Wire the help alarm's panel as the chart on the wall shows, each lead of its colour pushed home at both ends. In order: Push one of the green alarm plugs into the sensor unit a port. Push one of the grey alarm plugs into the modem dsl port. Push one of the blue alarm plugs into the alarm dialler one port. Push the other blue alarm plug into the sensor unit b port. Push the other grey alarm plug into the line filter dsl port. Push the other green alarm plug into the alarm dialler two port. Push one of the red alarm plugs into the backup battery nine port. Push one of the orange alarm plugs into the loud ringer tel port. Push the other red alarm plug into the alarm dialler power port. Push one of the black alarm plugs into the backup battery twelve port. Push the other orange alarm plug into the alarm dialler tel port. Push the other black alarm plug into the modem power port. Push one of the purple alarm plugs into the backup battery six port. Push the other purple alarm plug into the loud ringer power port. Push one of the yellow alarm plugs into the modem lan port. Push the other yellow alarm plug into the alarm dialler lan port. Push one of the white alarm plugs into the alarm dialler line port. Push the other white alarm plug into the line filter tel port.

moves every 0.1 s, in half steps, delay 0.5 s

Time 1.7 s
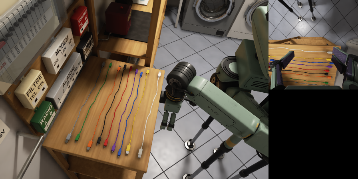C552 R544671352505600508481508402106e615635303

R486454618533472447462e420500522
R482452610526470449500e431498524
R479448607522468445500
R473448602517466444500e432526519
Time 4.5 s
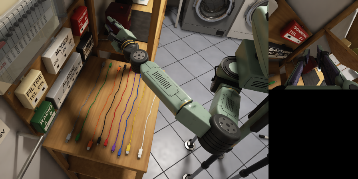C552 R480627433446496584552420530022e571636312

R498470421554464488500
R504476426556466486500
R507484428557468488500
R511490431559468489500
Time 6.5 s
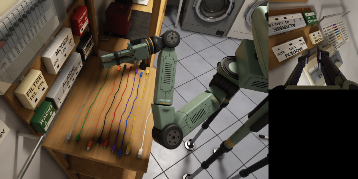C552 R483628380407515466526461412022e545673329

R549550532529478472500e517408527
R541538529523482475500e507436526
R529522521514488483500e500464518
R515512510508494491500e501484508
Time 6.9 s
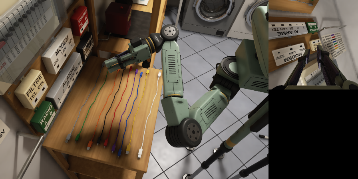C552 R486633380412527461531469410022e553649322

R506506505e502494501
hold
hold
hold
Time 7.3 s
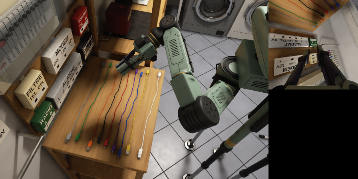C552 R497644387427552455543483411022e557627327

hold
hold
R494506495501498498500e506494499
R485516487503494497500e511488499
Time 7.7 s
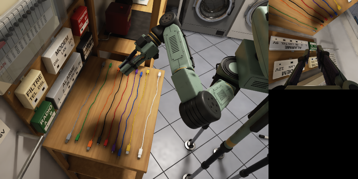C552 R499646388431556455544484412022e557625328

R471530476505486497500e510486500
R460542467508478496500e497500503
R446558455511470493500e482518503
R434572445514466493500e472536503
R428580440515462491500e468544504
R428582440515460494500e465548508
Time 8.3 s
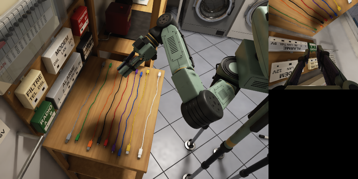C552 R497648387433558454547485413022e558624328

R428582443517462496500e470536511
R429580441515464497500e474522515
R429580441515464497500e470532517
R428582443516464500500e465548518
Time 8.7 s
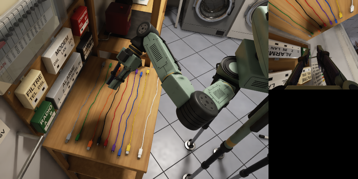C552 R486659378445564446562488422022e555627328

R428586443517464501500e462556521
R432582447514466501500
R443572456513472503500
R457560467510478503500
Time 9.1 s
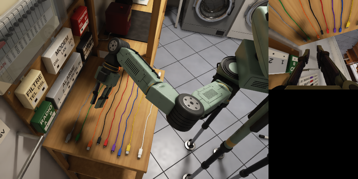C552 R469678364467573440583493445022e549634331

R474540478506488502500
R483526489503494503500
R493514496
hold
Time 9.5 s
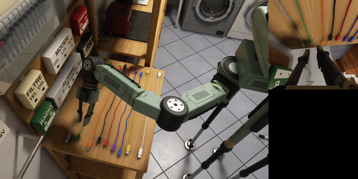C552 R455696352483580442595497468022e541645336

R502500501500500500500
hold
hold
hold
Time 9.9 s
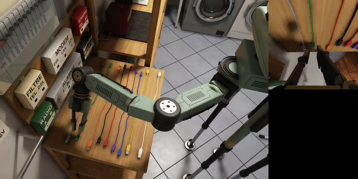C552 R449704348487582445597500477022e537652339

R498510496
R498522490
R499532489
R499532492500498500500e503510497
R498526496
R498516499
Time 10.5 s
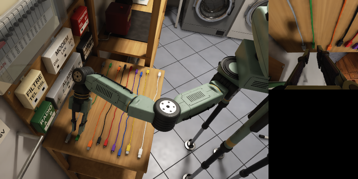C552 R449704348487582445597500477022e537653339

hold
R500502500500500500477
hold
hold
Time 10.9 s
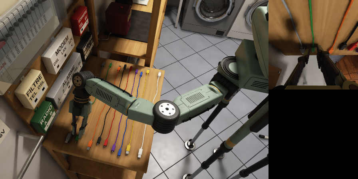C552 R449710346487582445597500477022e537655339

hold
R500502500
hold
hold
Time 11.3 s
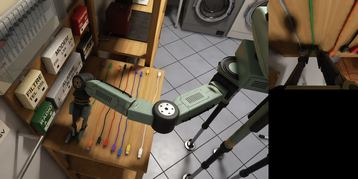C552 R449711346487582444597500478022e537656339

hold
R500500500
R502492501
R502480504500502500500
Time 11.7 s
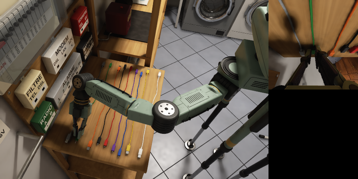C552 R449712346488582444597500478011e537656339

R503458503500508500500
R504440501500518500500
R506438492500534500500e536462460
R504446485500550500500e552462444
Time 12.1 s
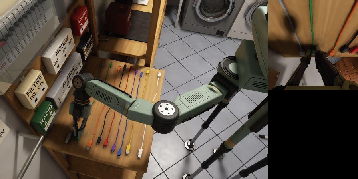C552 R449712346487582444597500478011e537656339

R501452480502558501500e558470439
R498454480502560501500e561478442
R495454481500560500500e559486448
R494454482500562500500e558492452
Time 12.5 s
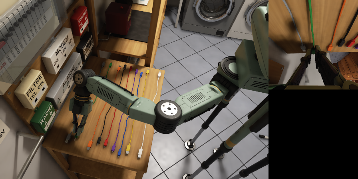C552 R450704347484582445596500471010e539652337

R494458482500562500500e554500457
R494462482500562500500e550506461
R493466484500560500500e542514468
R491468482502560501500e532520474
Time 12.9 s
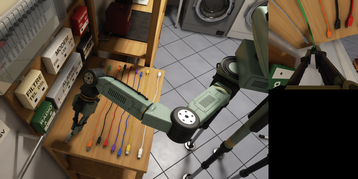C552 R450693343463582456577500436010e550646325

R488478483500560500500e520524483
R484484484500558500500
R481492492500550500500
R478498495500538500500
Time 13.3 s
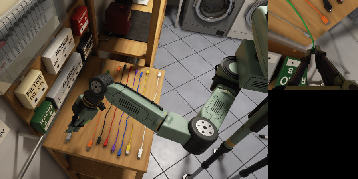C552 R449684340448582476542500409010e561645316

R476502498499524502500
R479502501499514502500
R487500503
hold
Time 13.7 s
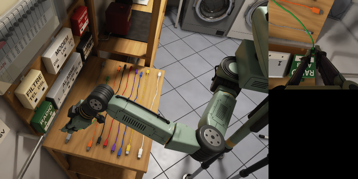C552 R446679336443582501499500400010e566650312

hold
hold
hold
hold
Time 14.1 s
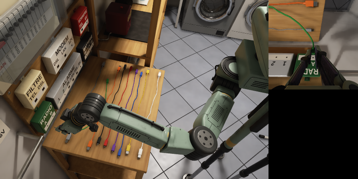C552 R442678336444582512479500402010e562654314

hold
R492500501
R485500503
R481500505
R481500505e481492513
R482500503e488492511
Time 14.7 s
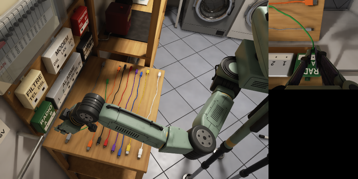C552 R441678336444582512479500402010e561654314

R485498503
R486498504
R487498503
R490500502
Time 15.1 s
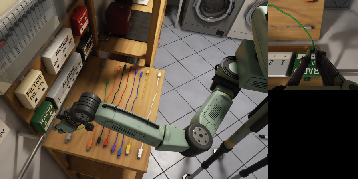C552 R438678336444582512479500402010e559654316

hold
hold
hold
R494502501
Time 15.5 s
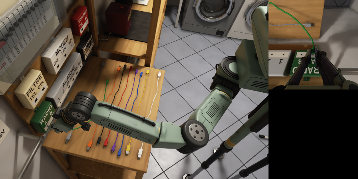C552 R435678337444582512479500402011e556652318

R492504501
R487504503
R487506503
R487506503
R485506503
R482506503
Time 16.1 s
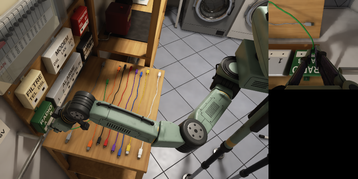C552 R434678337444582512479500402010e555652319

R479504503
hold
hold
R493502502
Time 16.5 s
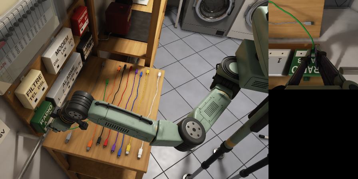C552 R433678338445582513478500402010e553652321

R497500500501500506512
R498500499
R500500500
R501498498500500500500
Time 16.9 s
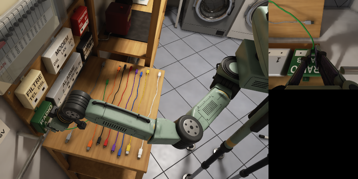C552 R432678338446583512478501402010e551652322

R503498500
R507492498
R517484496
R539472491e533484476
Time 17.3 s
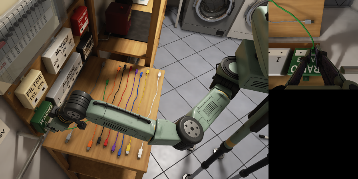C552 R431678338444582513478500402017e552653321

R559468489500494500500e548480464
R563474493500472500500e556476463
R558484502503450500500e551466472
R539494509503438500500e526456493
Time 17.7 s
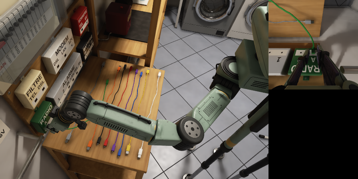C552 R432678338444582513478500402023e553652321

R523496513501434498500e499454514
R512500517501432498500e476456529
R507504519503432500500e462460539
R503508531503430500500e449464552
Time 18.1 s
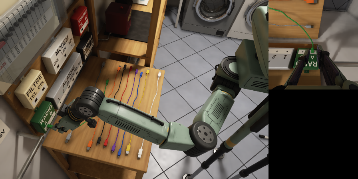C552 R443672336443582507487500401023e562648314

R498512543500430500500e432474566
R490514562500430500500e418484583
R486516574502432501500e411494598
R479536569502434501500e413514602
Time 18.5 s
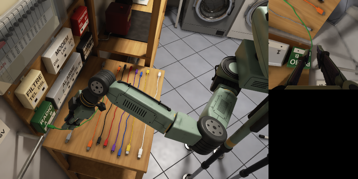C552 R448671338444582485527501404023e564640316

R475562552500438500500e417536600
R474590510500458500500e446550559
R478602474499480502500e476554514
R482594456e495548488
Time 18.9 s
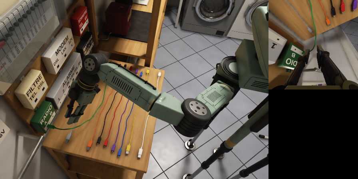C552 R448673347461582458575502434023e551634329

R486576460
R490552471
R494532482
R499516492
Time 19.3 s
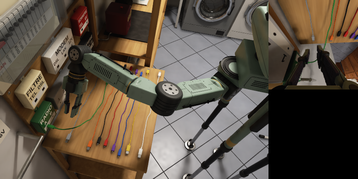C552 R443685357481582446596503471023e535640348

hold
hold
hold
hold
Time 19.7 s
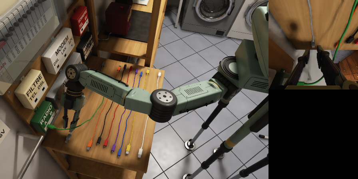C552 R440701349482582445596503473023e534649346

hold
hold
R497510497500498500500
R494522495
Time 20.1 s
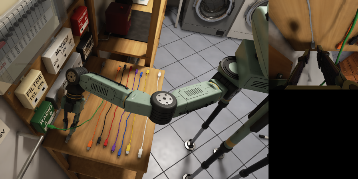C552 R440703348482582446596504473023e534650345

R495534493
R497536495
R498528496
R498516499
R500508500
R500502500500498500477
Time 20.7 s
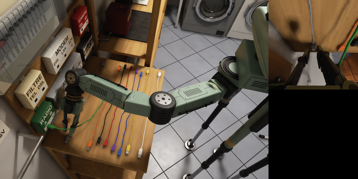C552 R439706347482582445596504474023e534651345

hold
hold
hold
R500502500
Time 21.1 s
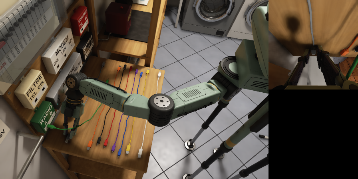C552 R439711347482582445596504474023e533655345

hold
hold
hold
R499500502
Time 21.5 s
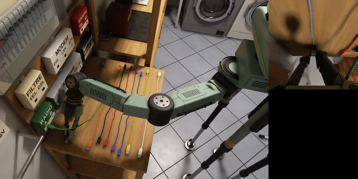C552 R439711347483582445597503475014e533655346

R500490503
R502478507e500480503
R506454515
R508430528
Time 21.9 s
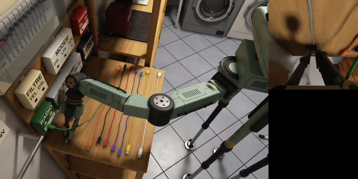C552 R439711346483582445597503475014e533655345

R512408541
R515392551500502500500e505442519
R522386555501508498500e510434516
R527386549500518497500
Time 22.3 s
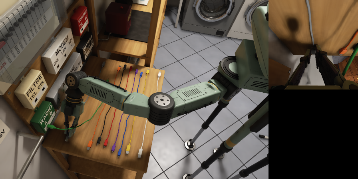C552 R439708347483582445597503475014e533653346

R532402527498538499500
R536420504498558499500
R534434487500568497500e577464413
R530438489500570497500e572484419
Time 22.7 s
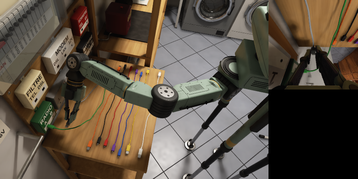C552 R442688357481582446596504473014e534644348

R525424505500570497500e555504437
R518410522501570498500e540502458
R511410537500570500500e526494478
R507418548497570500500e516494487
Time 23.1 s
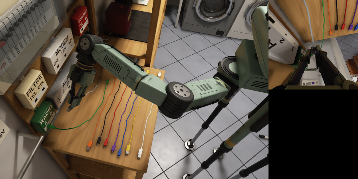C552 R449669361466582453583503444014e542632341

R502436551498568499500e504502495
R499452551500566500500e494508501
R490470546500558500500
R484484538499546502500
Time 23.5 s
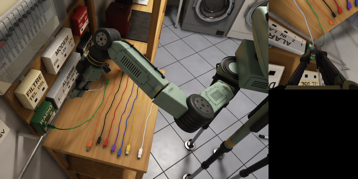C552 R454652364448582476545502411014e554630328

R480496527499528502500
R479500516500514500500
R486500507500506500500
hold
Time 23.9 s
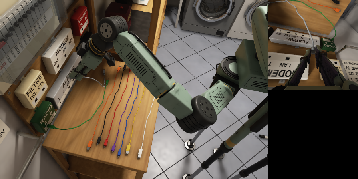C552 R455639375443582502498501400014e555630327

hold
hold
hold
hold
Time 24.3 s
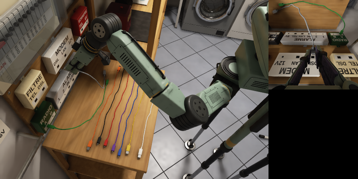C552 R451638380445582512479500402014e551633330

hold
hold
R490500502500502500500
R482502503
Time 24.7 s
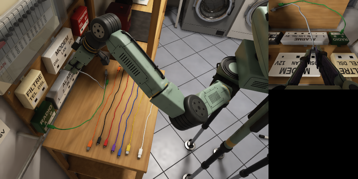C552 R450638380444582512479500402014e551633330

R478502505503504500500
R479502506502504501500
R482500503
R485500503
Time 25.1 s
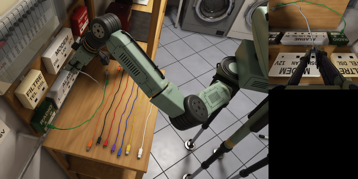C552 R450638380444582512479500402014e551633330

R485500503
R486500504e494492511
hold
R494500501
